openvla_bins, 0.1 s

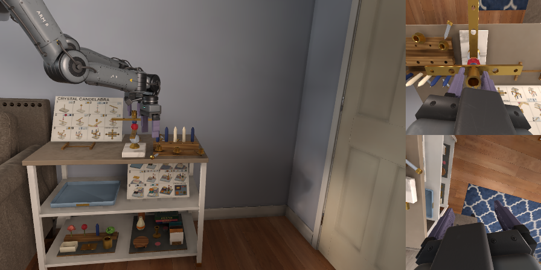R -227 -13 1143, -5 97 24, 59 22 -78, 94. L -377 -117 1469, -5 97 24, -100 -5 1, 40. Base. Camera 1225, 5 -97 -24

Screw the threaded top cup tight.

128 128 128 128 128 128 255 128 128 128 130 87 118 109 128 128 128
